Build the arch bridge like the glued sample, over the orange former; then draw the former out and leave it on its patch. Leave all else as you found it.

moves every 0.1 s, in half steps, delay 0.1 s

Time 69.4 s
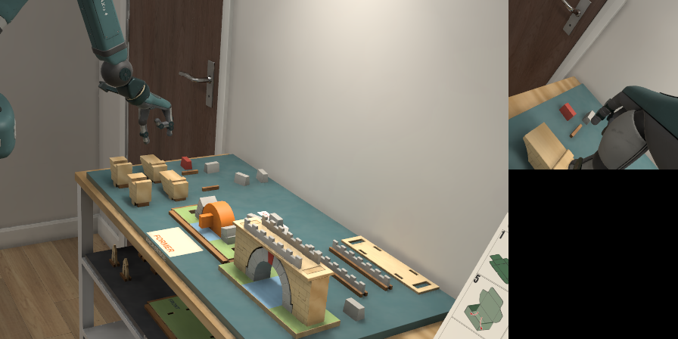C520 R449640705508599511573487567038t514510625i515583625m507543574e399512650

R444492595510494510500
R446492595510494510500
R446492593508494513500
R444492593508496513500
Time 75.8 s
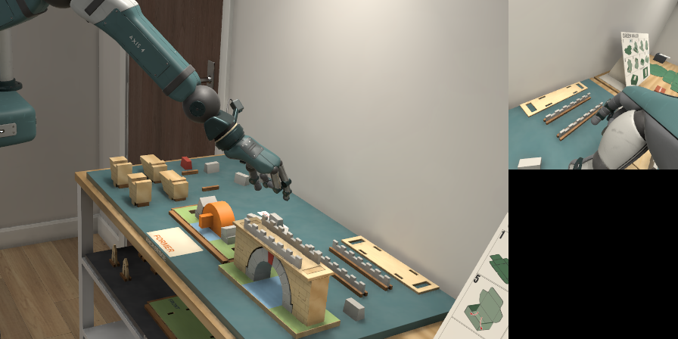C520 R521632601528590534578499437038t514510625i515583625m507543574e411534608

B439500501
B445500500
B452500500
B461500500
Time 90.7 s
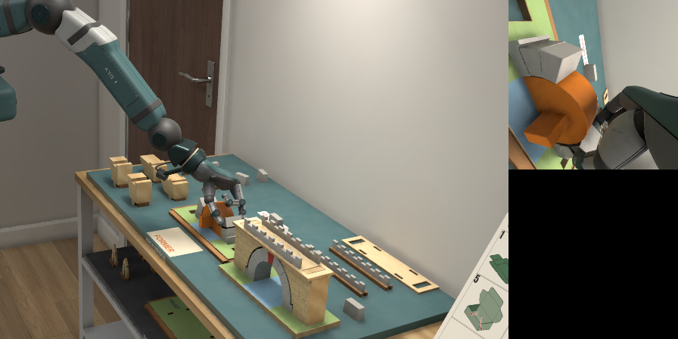C520 R502657612532576443587501550022t515520624i515571626m506543569e399554637

R498504500
hold
hold
Rt500504500m500500499
Rt500501500i500499500
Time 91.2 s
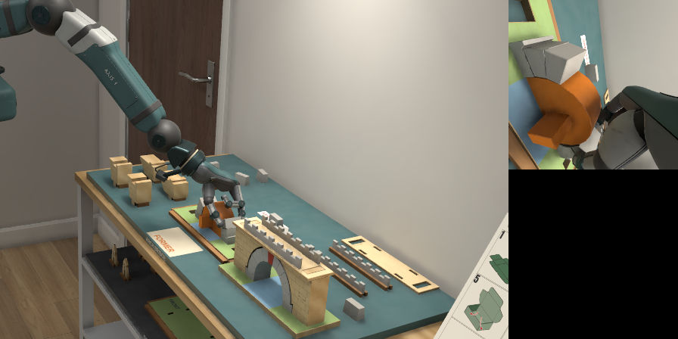C520 R502658612532576443586501550022t515520624i515571626m506543569e399554637

Rt500499500i500501500m500500501
Rt500497500i500504500m500500501
Rt500495500i500505500
Rt500491500i500510500m500500502
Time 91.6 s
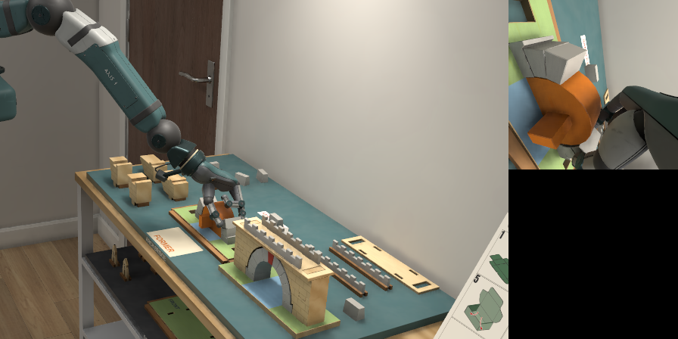C520 R502658612532576443586501550025t514518624i515572626m506543569e399554637

Rt500495500m500500503
Rt501498500i501505500m500500504
hold
hold
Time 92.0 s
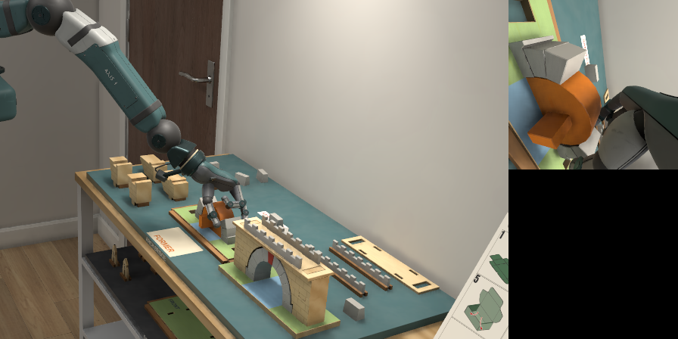C520 R502658612532576443586501550035t515512624i515582626m506543573e399554637

R498498502t500498500i500502500
R495484507
R493468516504500499500
R494448523517512495500
R497436529533524490500
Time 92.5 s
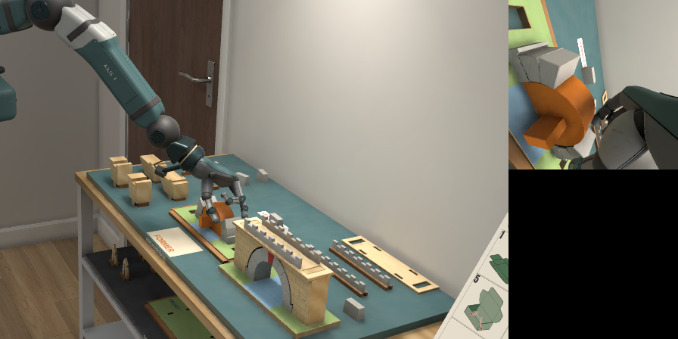C520 R501654614533576444587500550037t515511624i515583626m506543574e398551638

R503436538545530488500
R509446551549532487500
R514466565550530487500
R515482574552528487500
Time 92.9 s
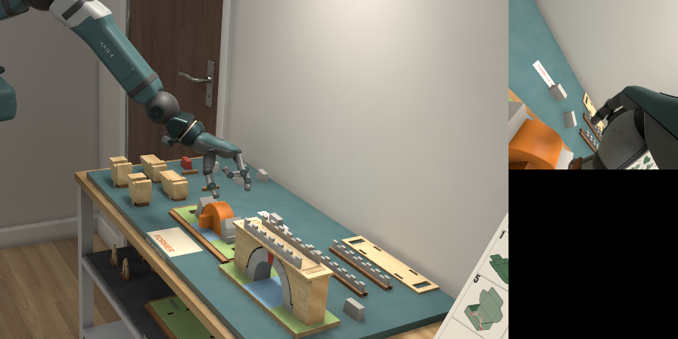C520 R502642623530588463594480528038t515510624i515583626m506543574e394541641

R516492576553528488500
R516496576555526490500
R516500576555526490500
R514502579555526490500
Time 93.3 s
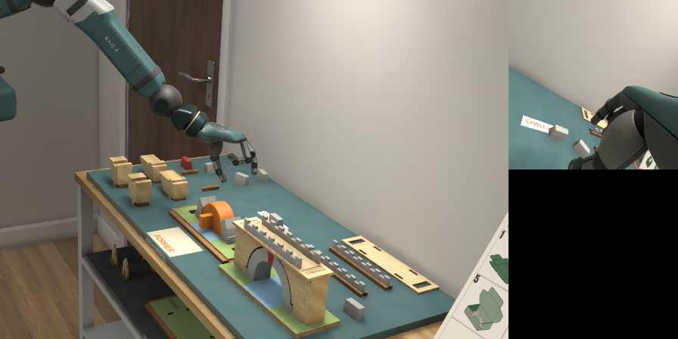C520 R505639641533594493594466497038t515510624i515583626m506543574e395541647

R514502577555524490500
R514504577555524492500
R514510577556522494500
R513518575558522496500
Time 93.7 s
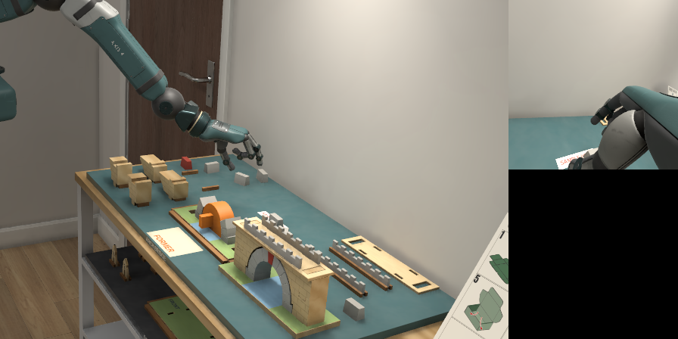C520 R509640659541588525588468466038t515510624i515583626m506543574e397544652

R512534569558522496500
R508552555556522496500
R505562538552522497500
R502562524544520498500
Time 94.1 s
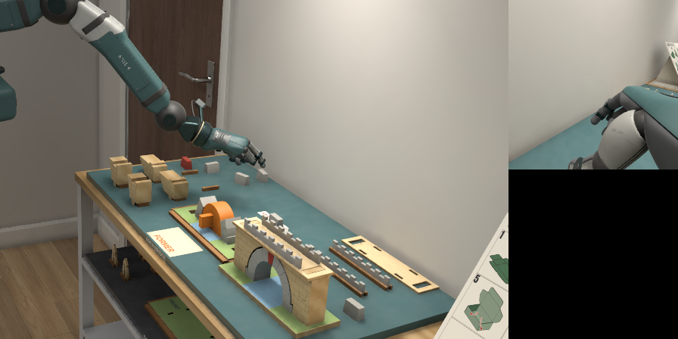C520 R512646674550570551580486441038t515510624i515583626m506543574e400553658

R500538512526512499500
R498512502
hold
hold
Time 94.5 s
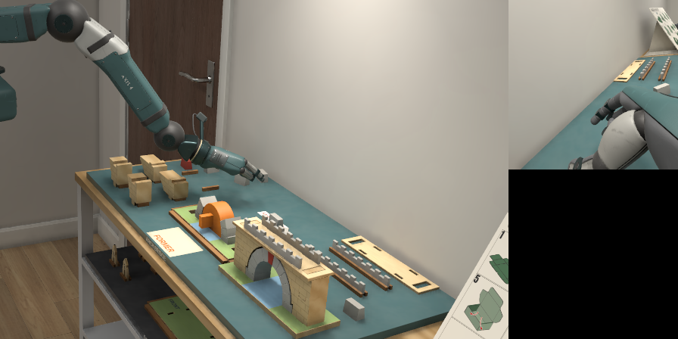C520 R513654678556557560574499432038t515510624i515583626m506543574e402562660

R500500498500500500500
hold
B496500500
B483500500
R498498502 B467500500
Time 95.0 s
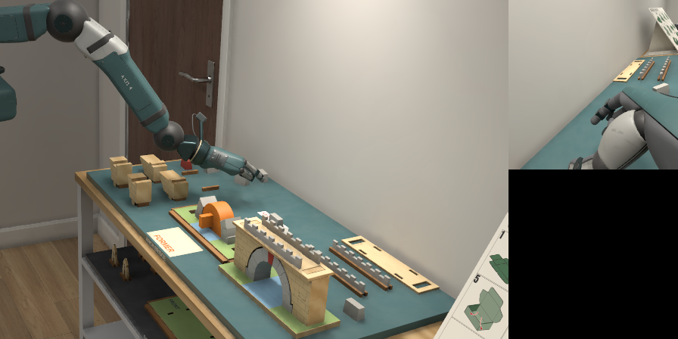C520 R512654678556557560573499432038t515510624i515583626m506543574e402562660

B457500499
B456500499
B464500499
B479500500
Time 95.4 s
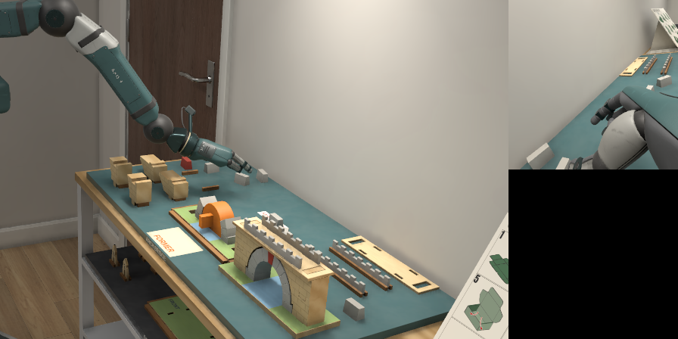C520 R503654692556557560573499432038t515510624i515583626m506543574e393562674

hold
hold
hold
hold
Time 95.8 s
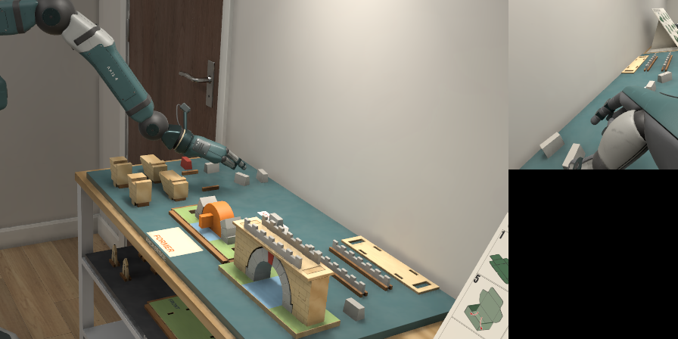C520 R501654696556557560573499432038t515510624i515583626m506543574e390562678

hold
hold
hold
R495516495502502500500
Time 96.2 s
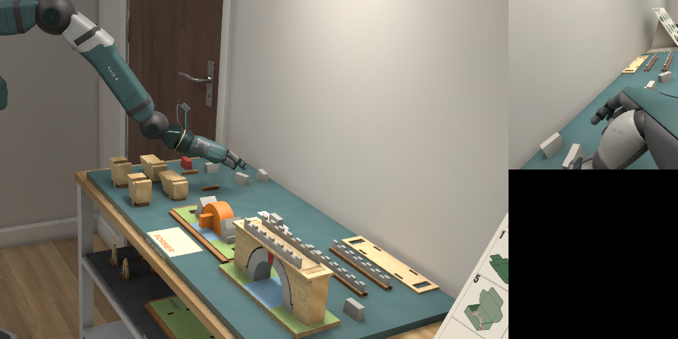C520 R501654696556557560573499432038t515510624i515583626m506543574e390562678

R493532493
R500536498502502500500
R507528507502500500500
R505516507502500500500
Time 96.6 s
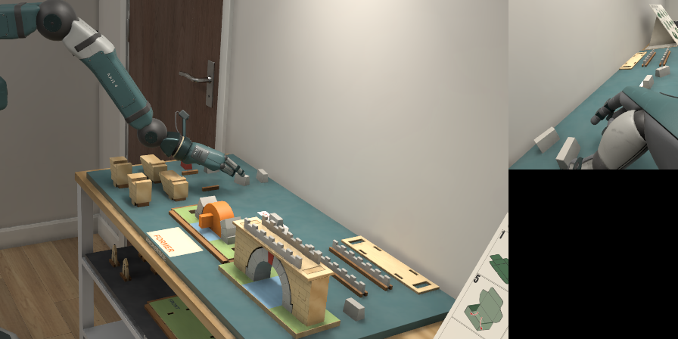C520 R500659696557557560573500431038t515510624i515583626m506543574e391566678

hold
hold
hold
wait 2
R513512514500498500500
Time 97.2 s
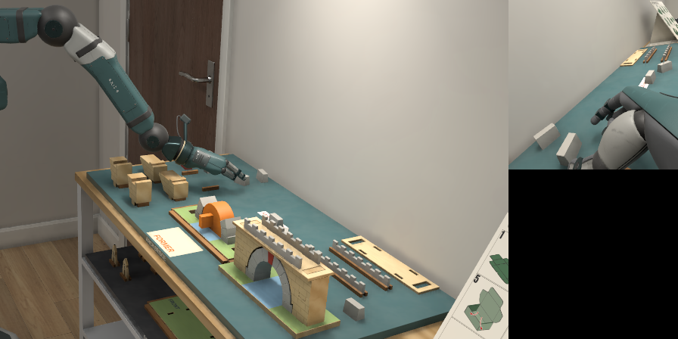C520 R501662697557556561573500431038t515510624i515583626m506543574e391569679

R525524526500496500500
R525526526500496500500
R518518521
R511512516500498500500
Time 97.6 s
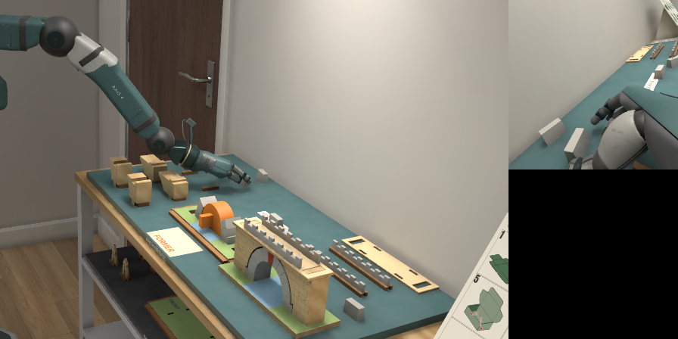C520 R505666701556556562574500433038t515510624i515583626m506543574e392576680

R508510511t500505500i500496500
R505506505
Rt500505500i500496500
Rt500504500i500495500
